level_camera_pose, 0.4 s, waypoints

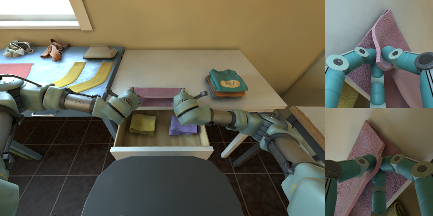R 93 457 461, 4 55 83, -3 83 -55, 3, tips 0 -12 145, 7 4 144, -6 4 143. L -141 457 469, 4 55 83, 2 -83 55, 2, tips 0 12 146, 6 -4 145, -5 -5 144. Base. Head 0 49. Camera 1293, 0 75 66, 100 0 0
R523614365504555583497583445003t500500500i500500500m500500500 L465614367504555583502417555002t500500500i500500500m500500500 B500500500 E500500

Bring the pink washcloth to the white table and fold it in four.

R523617360504555584497584445000t500510495i490494493m510494494 L464617363505555584503416554000t500489494i488507492m510508493 E499500
